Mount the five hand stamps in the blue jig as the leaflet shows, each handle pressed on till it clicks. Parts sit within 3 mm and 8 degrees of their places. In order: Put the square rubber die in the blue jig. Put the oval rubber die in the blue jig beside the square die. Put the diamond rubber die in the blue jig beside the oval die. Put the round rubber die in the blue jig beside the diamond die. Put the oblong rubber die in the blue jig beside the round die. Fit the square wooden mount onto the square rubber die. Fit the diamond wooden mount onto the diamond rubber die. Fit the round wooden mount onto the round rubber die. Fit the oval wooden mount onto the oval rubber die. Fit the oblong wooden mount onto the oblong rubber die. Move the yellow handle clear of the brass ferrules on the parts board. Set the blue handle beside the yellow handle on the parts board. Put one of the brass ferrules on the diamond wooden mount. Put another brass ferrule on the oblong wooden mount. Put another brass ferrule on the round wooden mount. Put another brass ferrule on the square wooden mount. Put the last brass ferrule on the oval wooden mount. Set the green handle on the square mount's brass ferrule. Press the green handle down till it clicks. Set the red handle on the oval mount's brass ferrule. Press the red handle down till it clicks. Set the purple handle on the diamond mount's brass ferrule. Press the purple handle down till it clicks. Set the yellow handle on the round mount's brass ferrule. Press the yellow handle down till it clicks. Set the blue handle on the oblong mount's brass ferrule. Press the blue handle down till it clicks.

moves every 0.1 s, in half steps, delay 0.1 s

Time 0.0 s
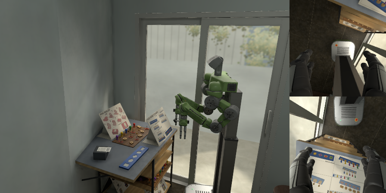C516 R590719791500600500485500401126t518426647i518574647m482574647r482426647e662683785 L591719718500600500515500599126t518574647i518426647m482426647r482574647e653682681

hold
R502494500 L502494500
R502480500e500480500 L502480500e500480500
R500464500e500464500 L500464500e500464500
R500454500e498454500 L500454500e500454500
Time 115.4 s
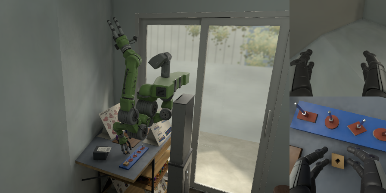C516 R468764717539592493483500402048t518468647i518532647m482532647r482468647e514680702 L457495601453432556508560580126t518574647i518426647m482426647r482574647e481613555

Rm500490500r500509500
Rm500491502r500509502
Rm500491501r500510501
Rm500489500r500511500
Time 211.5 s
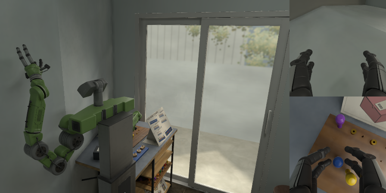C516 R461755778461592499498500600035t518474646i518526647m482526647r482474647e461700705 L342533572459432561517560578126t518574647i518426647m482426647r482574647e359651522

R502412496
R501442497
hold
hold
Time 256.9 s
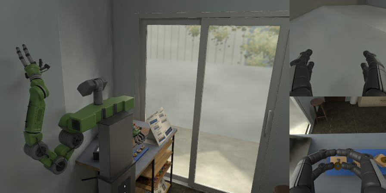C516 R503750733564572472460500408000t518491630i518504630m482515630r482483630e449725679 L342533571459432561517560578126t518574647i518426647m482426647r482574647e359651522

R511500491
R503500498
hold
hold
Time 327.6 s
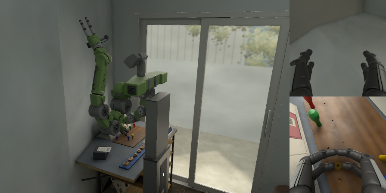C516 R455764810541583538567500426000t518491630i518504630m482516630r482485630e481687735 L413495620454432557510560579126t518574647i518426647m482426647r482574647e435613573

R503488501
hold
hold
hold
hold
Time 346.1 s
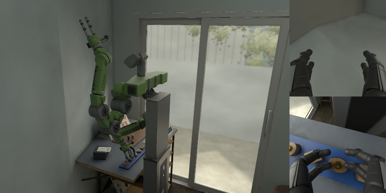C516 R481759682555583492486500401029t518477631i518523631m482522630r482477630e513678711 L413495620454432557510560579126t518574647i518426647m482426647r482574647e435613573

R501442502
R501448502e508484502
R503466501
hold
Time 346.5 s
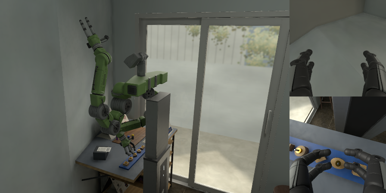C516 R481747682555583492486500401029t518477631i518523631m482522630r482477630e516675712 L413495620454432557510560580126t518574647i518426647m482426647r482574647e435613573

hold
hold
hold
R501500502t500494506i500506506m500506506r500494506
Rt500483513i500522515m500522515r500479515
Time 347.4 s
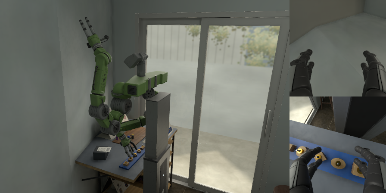C516 R481747682555583492486500401101t518442648i518560648m482560648r482440648e516674712 L413495620454432557510560579126t518574647i518426647m482426647r482574647e435613573

Rm500505499r500496499
Rt500497499m500502500
R500498504t500504500i500498500m500497500r500503500
R490492528501496502500t500512500i500492500m500490500r500509500e503502496
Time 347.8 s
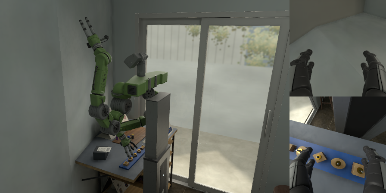C516 R481747682555583492486500401126t518426646i518574647m482574646r482426647e516674712 L413495620454432557510560579126t518574647i518426647m482426647r482574647e435613573

R479486554500490504500t500512500i500488500m500488500r500512500e502502495
R466484584500484504500t500510500i500489500m500489500r500511500e496500488
R456484608501480506500t500506500i500489500m500489500r500511500
R452484619503478505500t500505500i500489500m500489500r500511500
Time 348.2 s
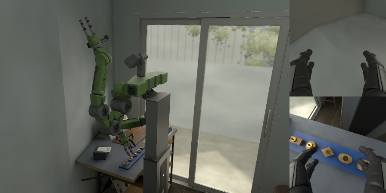C516 R477744692554584495492499400106t518439647i518562647m482562647r482439647e516674710 L413495620454432557510560579126t518574647i518426647m482426647r482574647e435613573

R452484621503478505500t500504500i500489500m500489500r500511500
R452484621503478505500t500505500i500489500m500489500r500511500
R454484622503476505500t500507500i500489500m500488500r500511500
R460486624503476505500t500508500i500489500m500488500r500511500
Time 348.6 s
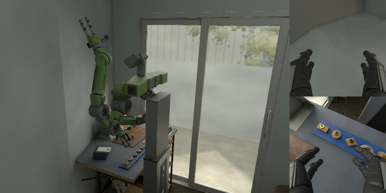C516 R466741718551586503507499400087t518446647i518549647m482548647r482452647e510676708 L413495620454432557510560579126t518574647i518426647m482426647r482574647e435613573

R464488628503476505500t500509500i500488500m500488500r500512500e459514513
R471492629503478505500t500509500i500488500m500488500r500512500e459510517
R479494629502478504500t500509500i500488500m500488500r500512500
R486496630504478503500t500509500i500495500m500495500r500505500e461510530
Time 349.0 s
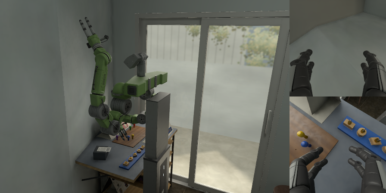C516 R458739744547588510523499403062t518457647i518535647m482534647r482465647e501678711 L413495620454432557510560579126t518574647i518426647m482426647r482574647e435613573

R491498632505478502500t500512500i500494500m500495500r500505500
R498502632504476500500t500512500m500498500
R505506631504478500500t500503499i500492498m500493498r500508498
R511508630504480500500t500502500i500499500m500499500r500501500
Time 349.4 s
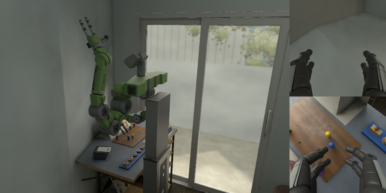C516 R456739772545588517537499407041t518470647i518527647m482527647r482473647e492682719 L413495620454432557510560579126t518574647i518426647m482426647r482574647e435613573

R517510629505480497500t500502500
R522510629505480497500
R523512628505480497500i500501500r500499500
R525512627507480496500
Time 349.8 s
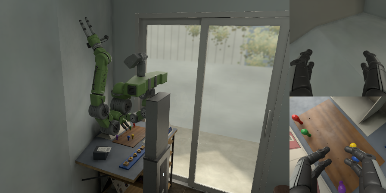C516 R459742799545586523549498413036t518473647i518526647m482525647r482474647e485685730 L413495620454432557510560579126t518574647i518426647m482426647r482574647e435613573

R527512626508480498500
R527514626508480498500
R526514620507480496500
R519512599505484497500
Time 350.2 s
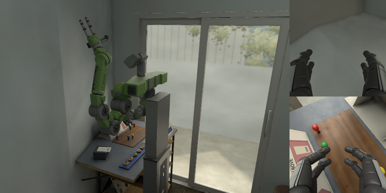C516 R464745826544584531560499420036t518474647i518526647m482526647r482474647e482683745 L413495620454432557510560579126t518574647i518426647m482426647r482574647e436613573

R514510572504488500500
R507506539
hold
hold
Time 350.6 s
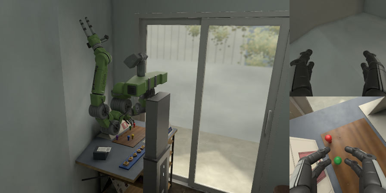C516 R467747842542583536566499425036t518474647i518526647m482526647r482474647e479679755 L413495621454432557510560579126t518574647i518426647m482426647r482574647e436613573

hold
R500498500
hold
R500508500
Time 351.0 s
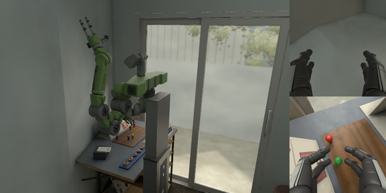C516 R467747842542583537566500425036t518474647i518526647m482526647r482474647e480679755 L413495620454432557510560579126t518574647i518426647m482426647r482574647e436613573

R501524497
R501536497
R501540497
R501538497
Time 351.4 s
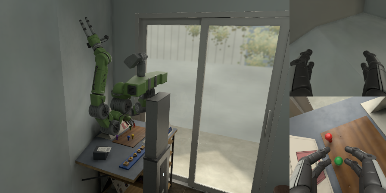C516 R467752842542583537566500425036t518474647i518526647m482526647r482474647e479679756 L413495620454432557510560579126t518574647i518426647m482426647r482574647e436613573

R501538497
R500528500
hold
hold
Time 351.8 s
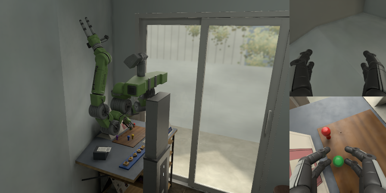C516 R467760842542583537566500425036t518474647i518526647m482526647r482474647e477678758 L413495620454432557510560579126t518574647i518426647m482426647r482574647e436613573

hold
hold
hold
hold
R501498497
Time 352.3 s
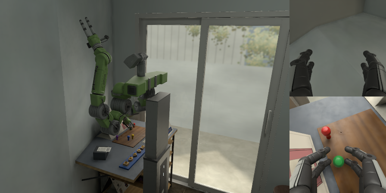C516 R467760842542583537566500425036t518474647i518526647m482526647r482474647e477679758 L413495620454432557510560579126t518574647i518426647m482426647r482574647e436613573

hold
hold
hold
R505500497
hold
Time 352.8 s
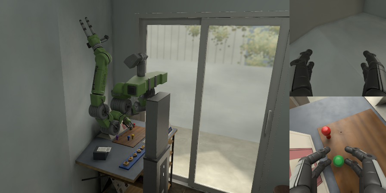C516 R466760842542583537566500425036t518474647i518526647m482526647r482474647e478679758 L413495620454432557510560579126t518574647i518426647m482426647r482574647e436613573

hold
R503498501
hold
hold
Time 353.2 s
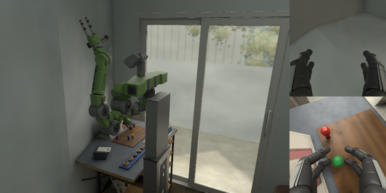C516 R467760842542583537566500425036t518474647i518526647m482526647r482474647e478679757 L413495620454432557510560579126t518574647i518426647m482426647r482574647e436613573

Rt500509500i500494500m500494500r500506500
Rt500507502i500496501m500496501r500504501
Rt500507501i500496501m500496501r500504501
Rt500509500i500496501m500496501r500504501
Rt500511499i500495501m500495501r500505501
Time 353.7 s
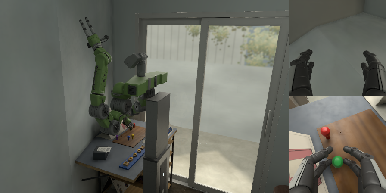C516 R467760842542583537566500425025t518481648i518522647m482522648r482478647e478679757 L413495620454432557510560579126t518574647i518426647m482426647r482574647e436613573

Ri500495500m500494500r500505500
Rt500504499i500494500m500493499r500506500
Ri500493499m500493498r500507499
Ri500493499m500493499r500507499
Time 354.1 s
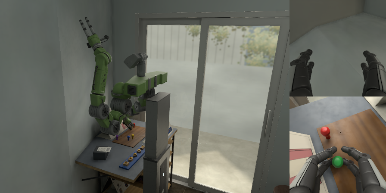C516 R467760842542583537566500425009t518492647i518516648m482516648r482483648e478679757 L413495620454432557510560579126t518574647i518426647m482426647r482574647e436613573

Ri500494499m500493499r500508499
Rr500508498
Rm500492498r500507498
R501494497m500491497
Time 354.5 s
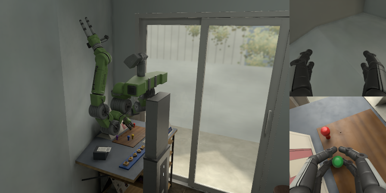C516 R467760842542583537566500425001t518492647i518509647m482514648r482486649e478679757 L413495620454432557510560579126t518574647i518426647m482426647r482574647e436613573

R503474496
R501454488500502500500
R493452458499514503500
R484462424497526504500
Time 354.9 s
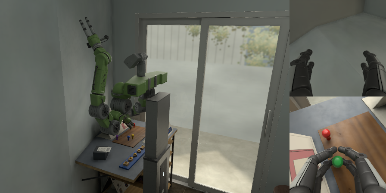C516 R467755841542583537566500425000t518492647i518508647m482513648r482486649e479680755 L413495621454432557510560579126t518574647i518426647m482426647r482574647e436613573

R479476398496534505500
R476484383496538505500
R475490377496542505500
R474490375496542505500
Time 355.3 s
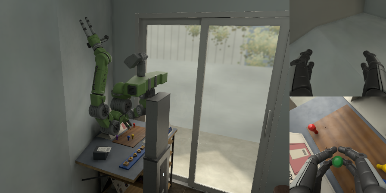C516 R463749821545585526548501412000t518492647i518508647m482513648r482486649e480682744 L413495620454432557510560579126t518574647i518426647m482426647r482574647e436613573

R477492376494542506500
R479492375494542506500
R482492373496540505500
R488492372496538502500
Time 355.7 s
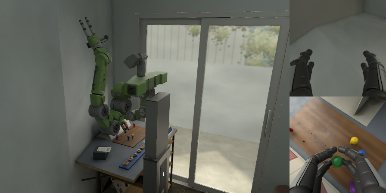C516 R457747794547588511521502402000t518492647i518508647m482513648r482486649e482682734 L413495620454432557510560580126t518574647i518426647m482426647r482574647e435613573

R495494371496536502500
R497496372496534502500
R502496372496532500500e529482457
R506496372496532497500
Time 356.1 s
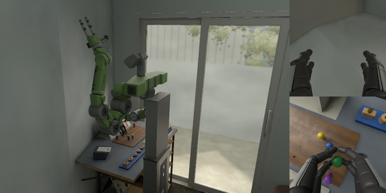C516 R455746767545589500496502400000t518492647i518508647m482513648r482486649e488678723 L413495620454432557510560580126t518574647i518426647m482426647r482574647e435613573

R511498372496530497500
R515500372496528497500
R518500372496526497500e542490468
R521500371495524496500e544504472
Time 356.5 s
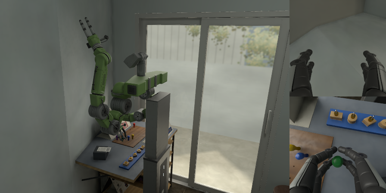C516 R456745739545589490475502403000t518492647i518508647m482513648r482486649e496673714 L413495620454432557510560580126t518574647i518426647m482426647r482574647e435613573

R524500371493522495500e543506479
R526500375493522495500e542504485
R528500374494522494500
R528500374494520494500
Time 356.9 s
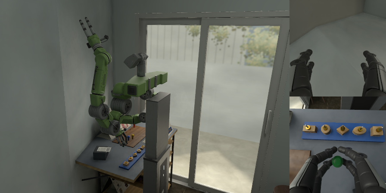C516 R461744712545587482461501408000t518492647i518508647m482513648r482486649e506674709 L413495620454432557510560580126t518574647i518426647m482426647r482574647e435613573

R530500373494520494500
R530502373493520495500
R527500377493520495500
R525502382493520495500
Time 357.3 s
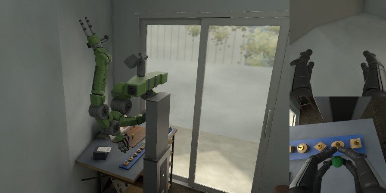C516 R466744685545585474449501414000t518492647i518508647m482513648r482486649e512671709 L413495620454432557510560580126t518574647i518426647m482426647r482574647e435613573

R522506402495518496500
R517510430496514497500
R508508464
R502504487496504500500
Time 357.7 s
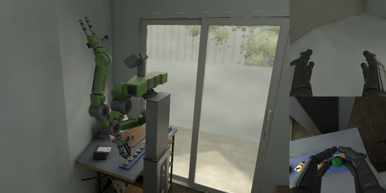C516 R470745664544584468440501420000t518492647i518508647m482513648r482486649e512672710 L413495620454432557510560580126t518574647i518426647m482426647r482574647e435613573

hold
hold
hold
hold
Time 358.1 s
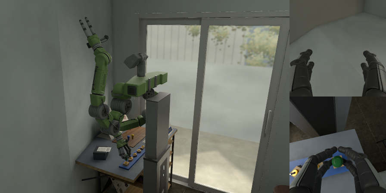C516 R470746662544583466438500421000t518492647i518508647m482513648r482486649e512673711 L413495620454432557510560579126t518574647i518426647m482426647r482574647e435613573

hold
R502502504
hold
hold
hold
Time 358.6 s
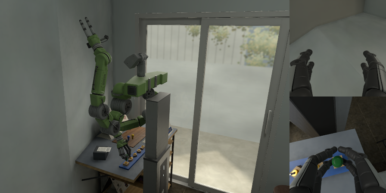C516 R471746663544583466438500421000t518492647i518508647m482513648r482486649e512673711 L413495620454432557510560580126t518574647i518426647m482426647r482574647e435613573

R494496526e504506498
R484492551
R480490568
R478490573
